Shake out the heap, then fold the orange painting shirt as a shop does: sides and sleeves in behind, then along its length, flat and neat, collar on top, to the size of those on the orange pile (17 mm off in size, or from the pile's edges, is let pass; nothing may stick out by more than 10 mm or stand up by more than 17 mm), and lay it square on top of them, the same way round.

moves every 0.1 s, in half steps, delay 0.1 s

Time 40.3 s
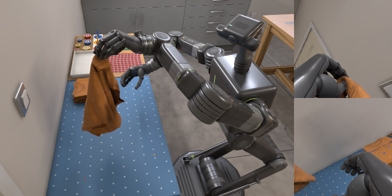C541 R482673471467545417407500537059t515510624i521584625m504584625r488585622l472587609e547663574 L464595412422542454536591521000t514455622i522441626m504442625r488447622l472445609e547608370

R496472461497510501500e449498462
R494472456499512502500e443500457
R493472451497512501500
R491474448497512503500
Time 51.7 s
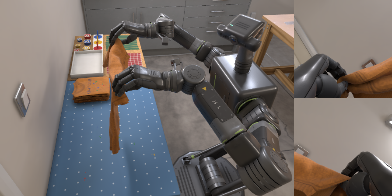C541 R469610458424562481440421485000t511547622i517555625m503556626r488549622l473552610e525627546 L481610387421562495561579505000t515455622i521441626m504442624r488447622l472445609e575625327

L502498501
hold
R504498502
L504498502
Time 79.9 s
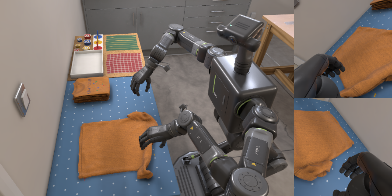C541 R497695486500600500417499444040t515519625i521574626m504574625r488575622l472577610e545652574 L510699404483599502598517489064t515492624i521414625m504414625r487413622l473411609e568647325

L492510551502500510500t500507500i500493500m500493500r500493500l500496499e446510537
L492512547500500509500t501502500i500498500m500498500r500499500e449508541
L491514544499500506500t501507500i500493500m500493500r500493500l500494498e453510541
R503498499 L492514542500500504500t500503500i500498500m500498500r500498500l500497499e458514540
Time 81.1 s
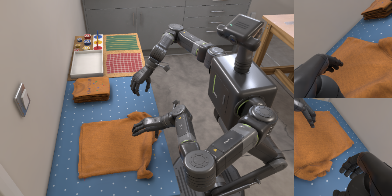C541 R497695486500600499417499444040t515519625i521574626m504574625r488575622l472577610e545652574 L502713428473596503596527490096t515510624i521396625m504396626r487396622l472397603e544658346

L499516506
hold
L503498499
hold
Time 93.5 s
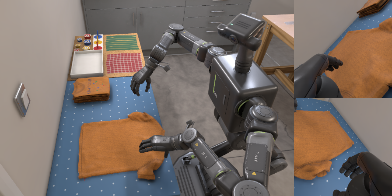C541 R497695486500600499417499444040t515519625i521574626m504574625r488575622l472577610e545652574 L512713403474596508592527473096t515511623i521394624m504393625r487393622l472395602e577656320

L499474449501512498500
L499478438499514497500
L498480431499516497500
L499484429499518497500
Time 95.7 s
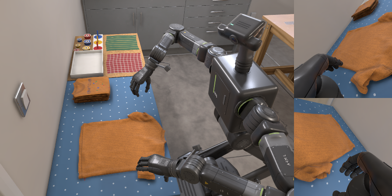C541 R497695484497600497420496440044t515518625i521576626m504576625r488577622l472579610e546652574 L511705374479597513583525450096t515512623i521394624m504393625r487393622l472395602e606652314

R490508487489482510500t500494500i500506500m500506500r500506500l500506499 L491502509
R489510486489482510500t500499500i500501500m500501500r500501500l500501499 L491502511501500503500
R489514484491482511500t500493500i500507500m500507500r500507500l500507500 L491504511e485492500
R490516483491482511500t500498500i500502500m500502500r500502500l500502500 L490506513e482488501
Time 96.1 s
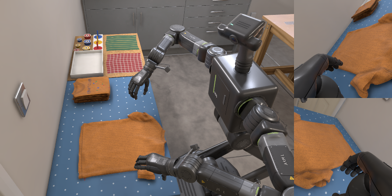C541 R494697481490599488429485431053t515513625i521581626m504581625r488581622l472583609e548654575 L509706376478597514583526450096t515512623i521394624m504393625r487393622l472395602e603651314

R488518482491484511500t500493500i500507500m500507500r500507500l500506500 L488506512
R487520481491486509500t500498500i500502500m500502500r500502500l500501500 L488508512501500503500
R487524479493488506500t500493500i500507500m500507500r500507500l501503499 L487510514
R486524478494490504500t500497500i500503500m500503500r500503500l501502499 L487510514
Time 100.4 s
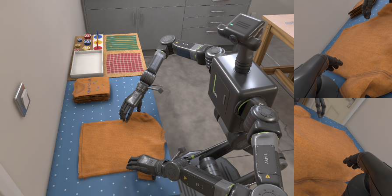C541 R485721465484596478444473422096t515488623i521606624m504606625r487607622l472605602e537667566 L500721384477596514582527450096t515511623i521394624m504393625r487393622l472395602e587654317

R512500516t501499500 L517500492501500503500
R514502517 L517500492t501502499
R514502517 L517500492t501503499
R514502517t501498499 L517502492
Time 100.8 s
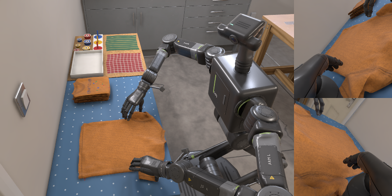C541 R487721469484596478443473422096t515490624i521606624m504606625r487607622l472605602e540666569 L503721383476596514582528450096t515511623i521394624m504393625r487393622l472395602e591655316

R512502516498500499500t501497499 L516500494
R512502516 L516502494
R511502516t500496499 L514502493
R510502513 L513502495
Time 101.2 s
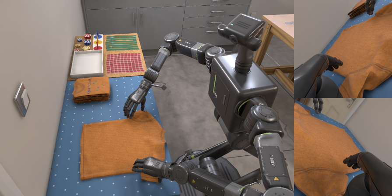C541 R490721472484596478443473422096t516489623i521606624m504606625r487607622l472605602e544666571 L506721382476596514582528450096t515512623i521394624m504393625r487393622l472395602e594655315

R509502510t500496499 L511502496
L506502496
Lt501502499
hold
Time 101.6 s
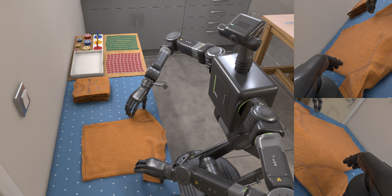C541 R492721474484596478443473422096t515487623i521606624m504606625r487607622l472605602e546665573 L508721381476596514582528450096t515512623i521394624m504393625r487393622l472395602e596655315

hold
Lt501501499
Rt501499500
L503498499t501500500
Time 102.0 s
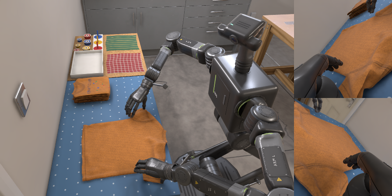C541 R491721474484596478443473422096t515487623i521606624m504606625r487607622l472605602e546665573 L508721381476596514582528450096t515512622i521394624m504393625r487393622l472395602e596655315

R501488503 L503486499t502499501
R500472504499500502500 L502470496t502497501
R498458505t500501500 L502458495500498500500t500498501
R499452508 L503454493t498501500
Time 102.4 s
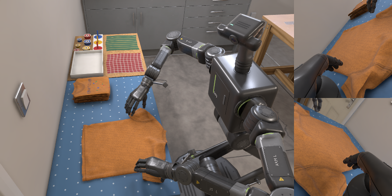C541 R491719474484596478443473422096t516486622i521606624m504606625r487607622l472605602e546664573 L508718380476596514582528450096t517511623i521394624m504393625r487393622l472395602e598654315

R498450514 L502456490
R495452520 L503458488
R491454529503500497500 L504460486499500497500
R490454537506500496500 L504464486498500495500
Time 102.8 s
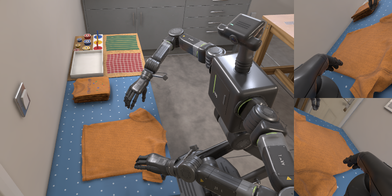C541 R490708478484596478443472422096t515488623i521606624m504606625r487607622l472605602e549660575 L509708378476596514583527451096t515512623i521394624m504393625r487393622l472395602e601652314

R489458545506500496500 L502468486496500494500
R487462553507498494500 L503472484496500494500
R485468557508500493500 L503478484496500494500
R485472557508500493500 L503482484496500494500
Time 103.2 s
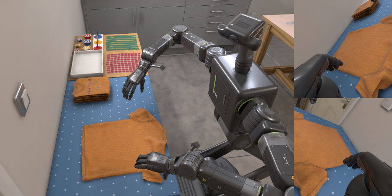C541 R488699488487598483443479421096t515488623i521606624m504606625r487607622l472605602e553656578 L510702374481597512584523450096t515512623i521394624m504393625r487393622l472395602e604651314

R487480553507500494500 L503490484496500494500
R489484545506500496500 L504494486496500494500
R494490528505500498500
L501498498
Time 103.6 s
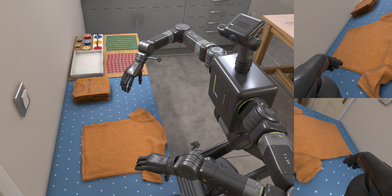C541 R485696499491599487442484420096t515488623i521606624m504606625r487607622l472605602e556655580 L511700371485598509585518450096t515512623i521394624m504393625r487393622l472395602e604650314

L500498500
hold
R500498500
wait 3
B503500500
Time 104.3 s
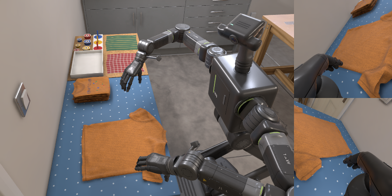C541 R485695499491599488442485420096t515488623i521606624m504606625r487607622l472605602e557654580 L511700371485598509585518450096t515512623i521394624m504393625r487393622l472395602e604650314

B513502500
B527505500
R493504497501500498500 B540508499
B548509499
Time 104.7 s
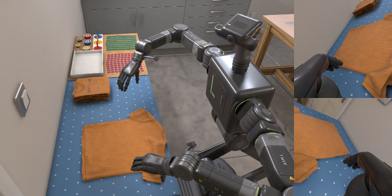C541 R479695497490599488442484420096t515488623i521606624m504606625r487607622l472605602e551654578 L504699369484598509584518450096t515512623i521394624m504393625r487393622l472395602e599650312

B547509500
B539507500
B524504500
B509502500
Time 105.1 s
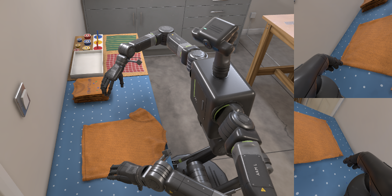C541 R458696490492599489442486420096t515488623i521606624m504606625r487607622l472605602e533655572 L484701362486599509585517450096t515512623i521394624m504393625r487393622l472395602e580650306

hold
hold
hold
hold
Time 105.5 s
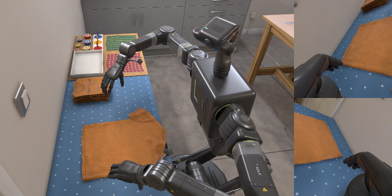C541 R460695491491599488442485420096t515488623i521606624m504606625r487607622l472605602e531654571 L486700362484598509584518450096t515512623i521394624m504393625r487393622l472395602e579650305

hold
hold
hold
hold
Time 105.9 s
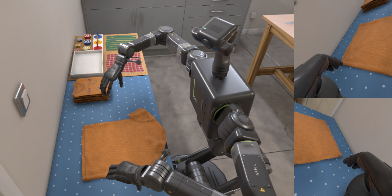C541 R459696490492599488442486420096t515488623i521606624m504606625r487607622l472605602e531654571 L484700362485598509585518449096t515512623i521394624m504393625r487393622l472395602e578650305

R511496485503496499500t500502501i500498501m500498500r500498500l500498501 L489498504498506499500t500498501i500502501m500502500r500502500l500502501
R518494469503494497500t500504502m500497500r500497500 L475500506495514496500t500496502m500503500
R523492458505492498500t500507502i500499500m500499500r500496500l500497502 L464500506494518493500t500493502i500501500m500501500r500504500l500503502
R528490453505490498500t500514503i500497501m500499500r500496500l500497502 L463500505494520493500t500486503i500504501m500502500r500505500l500503502
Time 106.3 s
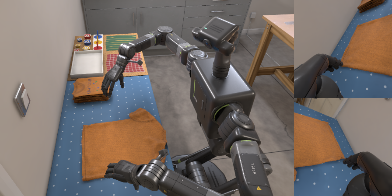C541 R462695486493599490444488418096t515490624i521604625m504604625r487604622l472603603e529654570 L481700363487599508581515444096t515510624i521396625m504396625r487395622l472397603e574649305

R533490447506488496500t500505501i500495501m500496500l500498501 L462498507494522495500t500496501i500505501m500504500r500503500l500502501
R533490445506488496500t500502500i500493501r500496500l500497502 L461500509494522495500t500497500i500507501m500507500r500504500l501503501
R536492439506486496500i500495500m500495500r500496500l501495502 L458500510494524495500t500501499i500505500m500505500r500504500l501504502
R538494436506486496500t500502499i500497499m500493500r500494500 L456500511494524493500i500503500m500505500r500506500l500504502
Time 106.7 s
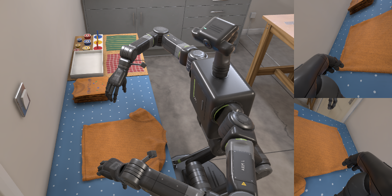C541 R468693475496600494451493413088t515497625i521597626m504601625r487600622l472600605e522654566 L473701364493600505572508431086t515502625i521403626m504401625r487400622l473403606e562647308

R536494433506486496500t500506500i500497500m500495500l501494503e452486465 L456502511494524493500t500498500i500503500m500505500l499503502
R538494429506486496500t500506499i500494500m500494500r500494500l500494503 L458502512494524495500t500495500i500506500m500507500r500506500l500504502
R539496428505486498500t500506499m500495500l500494503 L462502511495522496500t500491500i500509500l500504501
R542496427503486497500t500507499i500494500m500493500r500494500l500493502 L464502512496522498500t500491500i500505500m500506500r500506500l500506501e448496529
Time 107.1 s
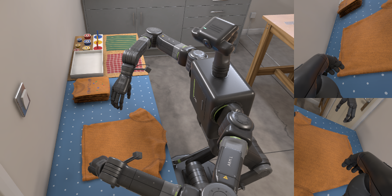C541 R476693460499600499461498408075t515503625i521592626m504594625r488593622l472593608e512652559 L463702366499600502558502419077t515499625i521408626m504407625r487407622l472407608e548646313

R541496424503488499500t500503500i500496500 L468502512496520498500t500493500i500503500m500505500l500505501e452498529
R540498421500488500500t500503500i500496500m500495500r500496500l500496500 L470500513498518499500t500498500i500503500m500505500r500504500l500502500
R540502421500488500500t500504500i500496500m500495500r500496500 L473504512500516500500t500498500m500505500r500504500l499499499
R539504423500488500500t500504500i500496500m500495500r500496500l500497500 L473506512500516500500i500503500m500505500r500504500l499498498
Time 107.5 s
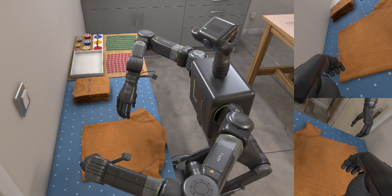C541 R485692444500600500469500405064t515508625i521587626m504587625r488588622l473586609e501650547 L456702369500600500546500411063t515492625i521414626m504413625r487412622l474417611e538646319

R538506420500488500500t500504500i500496500m500495500r500496500e456494428 L473508512499516502500i500504500m500505500r500504500l499497498
R538508420498488499500t500504500i500496500m500495500r500495500l500497500 L475508513499514502500t500498500m500505500r500505500
R537508422498488499500i500496500r500495500 L477508512498514499500i500504500r500505500l500502499
R533512425499488502500t500507500i500496500r500495500l500498500 L479508513498514499500t500498500i500504500m500503500r500504500l500504500
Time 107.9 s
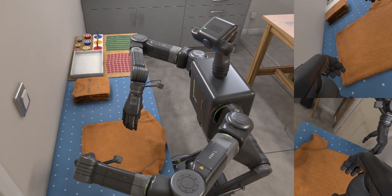C541 R492694427500600500478500402054t515513625i521582626m504581625r488582622l473582609e492649531 L450705371500600500536500407057t515490625i521418626m504419625r488418622l473415609e530649324

R533514427499488502500t500501500i500498500m500498500r500498500 L480510511500512500500t500497500
R533514427498490499500t500504500i500497500m500498500r500497500l500498500 L483512510500510500500i500504500m500502500r500503500l500503500
R531516431498492499500t500513498i500492499m500494499e483504425 L486512511500510500500t500496500m500502500
R528516433499492502500t500501500i500499500m500499500l500498500 L488510512499508502500t500496500i500503500m500502500r500503500l500502500
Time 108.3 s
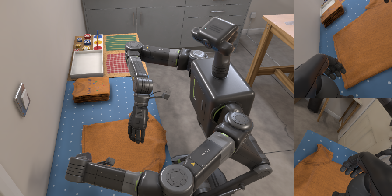C541 R499698411501600500486500401047t515517625i521578626m504578625r488578622l473580609e486651514 L446708373501600500527500404050t515487625i521422626m504422625r488422622l473420609e524651330

R525516439499492502500t500506499i500496499m500497499r500499500 L489510510499506502500t500496500
R524516441498492499500t500495500i500501500m500499500r500498500l500498500 L491510509500506500500t500495499i500505499m500503499r500502500l500502500
R522516446498494499500t500497500 L493510510500504500500t500498500i500501500m500502500
R519514452499494502500t500497501i500500501r500498500l500498500 L496508509500504500500t500495499i500504499l500502500
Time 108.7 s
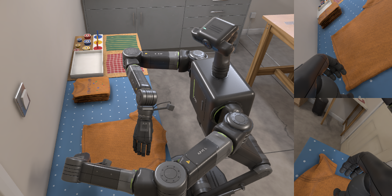C541 R504702398500600500492500400038t515521624i521574625m504575625r488576622l473578609e484653499 L443710374500600500523500403042t515482625i521426625m504425625r488424622l473422609e520654334

R517512457499496502500 L497508507t500491499i500504500m500503500
R515512463498496499500i500499500 L499506506t500499500i500499500m500501500
R510508478
Li500497500m500499500
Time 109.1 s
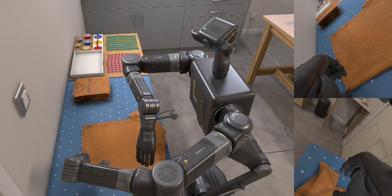C541 R507705389501600500495500400040t515519625i521574626m504575625r488575622l472577609e484655489 L443712375501600500521500402035t515477624i521428625m504427625r488424622l472423609e519655336

R501496503499500502500 L501498503
hold
hold
L501506503
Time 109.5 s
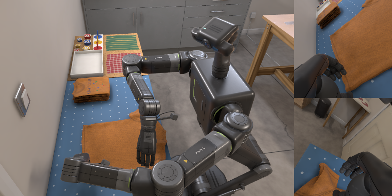C541 R508705388500600500495500400040t515519625i521574625m504575625r488575622l472577609e485655488 L442712376500600500521500402039t515480625i521426625m504426625r488425622l472423609e519655336

L500518504499500502500
L498526505e494510508
L498528505e493510510
L498528505
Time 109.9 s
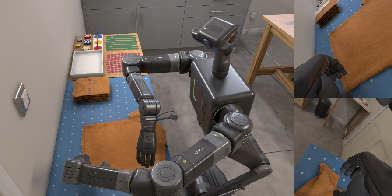C541 R508705388500600500495500400040t515519625i521574625m504575625r488575622l472577609e485655488 L442717376500600500521500402039t515480625i521426625m504426625r488425622l472423609e518657337

L500524504
hold
L501500503499502502500
hold
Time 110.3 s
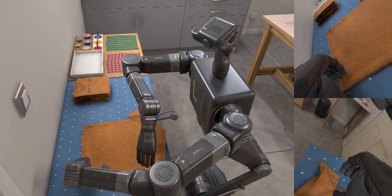C541 R507705388500600500495500400040t515519625i521574625m504575625r488575622l472577609e485655488 L441721376500600500521500402039t515480625i521426625m504426625r488425622l472423609e518659338

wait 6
L501498503
L501504503
L504508502
L504510502
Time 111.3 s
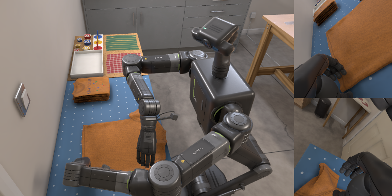C541 R508705388500600500495500400040t515519625i521574625m504575625r488575622l472577609e485655488 L441722377499600500520500402039t515480625i521426625m504426625r488425622l472423609e517659338

L502508501500498500500
L501508503
L501508503
L502510501
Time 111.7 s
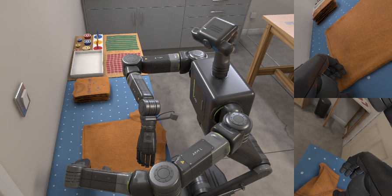C541 R508705388500600500495500400040t515519625i521574625m504575625r488575622l472577609e485655488 L441724377499600500521500402039t515480625i521426625m504426625r488425622l472423609e517661338

L502496501
L502496501m500499501
Li500499501m500499501
Li500499500
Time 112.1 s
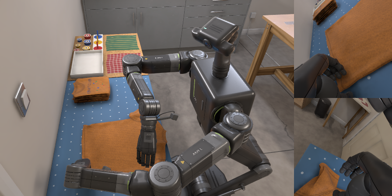C541 R508705388500600500495500400040t515519625i521574625m504575625r488575622l472577609e485655488 L441724377499600500521500402039t515480625i521426625m504426625r488425622l472423609e517661338

Lm500499500
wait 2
L504500502
L504502502
hold
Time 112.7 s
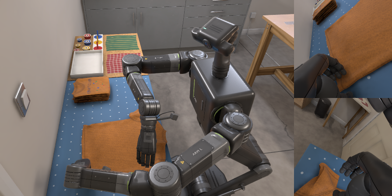C541 R508705388500600500495500400040t515519625i521574625m504575625r488575622l472577609e485655488 L441724377499600500521500402040t515480625i521426625m504426625r488425622l472423609e517661338

L501502503t500499500r500504500l500503500
L502504505t500493499i500502500m500501500r500506500l500506500
L501504507t500499500i500500501r500502500l500501500
L501502507t500497500i500504501m500504501r500502500l500502500
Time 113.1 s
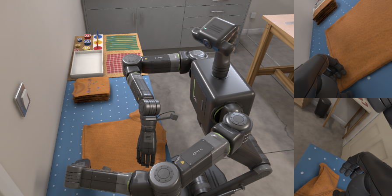C541 R508705388500600500495500400040t515519625i521574625m504575625r488575622l472577609e485655488 L441724377499600500521500402035t515477624i521427625m504427625r488429622l472427609e517661338

L501502507t500497500i500504500r500504500l500504500
L501504507i500505500m500504500
L502504505t500496500i500505500m500505500r500505500l500505500
L502504505t500496500i500504500m500504500l500503500
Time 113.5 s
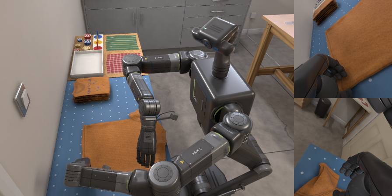C541 R508705388500600500495500400040t515519625i521574625m504575625r488575622l472577609e485655488 L441724378499600500521500402027t515474624i521432625m504432625r488432622l472431609e517661339

L502504505i500505500m500504500r500505500l500505500
L502504505t499496500m500504500
L502502505t499496500i500504500m500504500r500505500l500505500
L500504504t500496500i500504500m500504500
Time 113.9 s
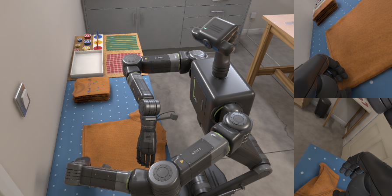C541 R508705388500600500495500400040t515519625i521574625m504575625r488575622l472577609e485655488 L441724379499600500521500402018t515470624i521437625m504437625r488437622l472436609e517661339

L500504504t500496500i500504500m500504500r500505499l500505500
L502504505t500496500i500504500m500504500
L502504505t500496500i500505500m500504500r500506500l501505500
Lt500496500m500504500l501505500
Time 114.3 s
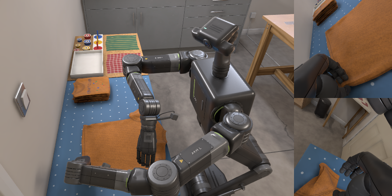C541 R508705388500600500495500400040t515519625i521574625m504575625r488575622l472577609e485655488 L441724380499600500521500402009t515465624i521442625m504442625r488443621l472441609e516661340

L501504503t500495500i500505500m500504500r500505500l500505500
L501504503t500495500i500505500m500504500r500506500l500505500
Lt500495500i500505500m500505500r500506500l500505500
Lt500493499i500506499m500505500r500505500l500505500
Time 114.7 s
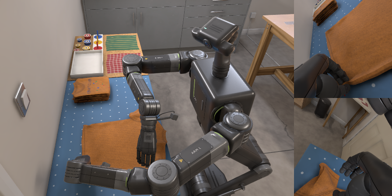C541 R508705388500600500495500400040t515519625i521574625m504575625r488575622l472577609e485655488 L440724381499600500521500402002t515463625i521446626m504446625r487449622l472447609e516661340

Lt500492499i500502499m500505500
Lt500496499m500506500
Lt500487495i499508497m500504498
Lt502474489i499515494m501506496
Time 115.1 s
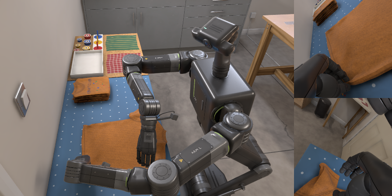C541 R508705388500600500495500400040t515519625i521574625m504575625r488575622l472577609e485655488 L440724381499600500521500402000t516462626i521446626m504449626r488453622l472451609e516661340

L503502499501500498500t504463481i498521491m501509494
L503498499t504462481i498521491
L500494500
L500490500498502499500
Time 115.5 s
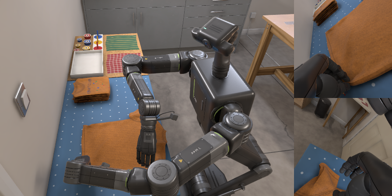C541 R507705388500600500495500400040t515519625i521574625m504575625r488575622l472577609e485655488 L440724381500600501521501402000t516460625i522447626m503450625r488453622l472451609e516661341

L498488499i497522490
L496488498
L492488499
L492490499
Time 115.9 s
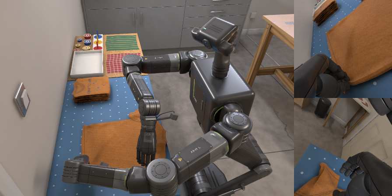C541 R508705388500600500495500400040t515519625i521574625m504575625r488575622l472577609e485655488 L439722380500600500520500402000t516459625i522446627m503450625r488453622l472451609e515661341

L490492498
L490494498
L491494500
L492496499
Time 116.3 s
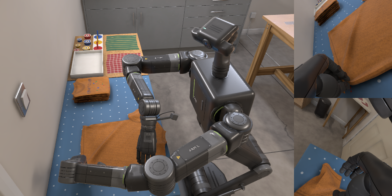C541 R508705388500600500495500400040t515519625i521574625m504575625r488575622l472577609e485655488 L437721379500600500520500402000t516459625i522446627m503450625r488453622l472451609e514661344

L494496499
hold
hold
hold
R502502486500502500500
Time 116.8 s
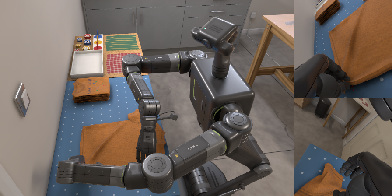C541 R508705388500600500495500400040t515519625i521574625m504575625r488575622l472577609e485655488 L436721379500600500520500402000t516459625i522446627m503450625r488453622l472451609e512661346

R500508470500504500500
R499514458500506500500
R497520457500506500500
R499526462
